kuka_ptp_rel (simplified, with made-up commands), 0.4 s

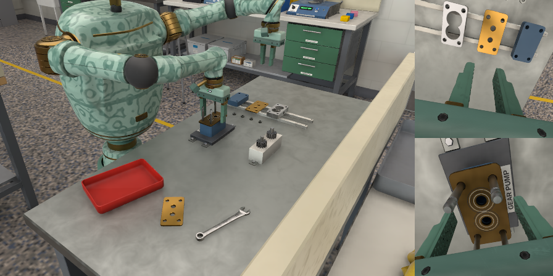R joints 99 -9 -97 81 -120 100 -33, 409 123 73, 1 0 -100, -100 -5 -1, 76. L joints 128 72 -106 102 143 -122 -15, 449 413 211, 0 -1 -100, -100 -4 0, 26. Torso joints 291. Base. Camera 1075 -732 629, -54 67 -51, 78 63 0

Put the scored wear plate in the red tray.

R: PTP_REL {A1 0.05, A2 -0.07, A3 0.02, A4 -0.09, A5 0.06, A6 0.11, A7 0.31}
R: GRIP(22.6)
